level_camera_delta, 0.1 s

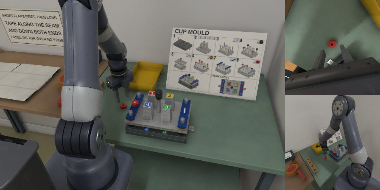R -123 618 802, 0 100 -1, 74 0 68, 45. Base. Camera 681, -3 61 80, 100 5 0

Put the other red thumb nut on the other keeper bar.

R499515502501497500500
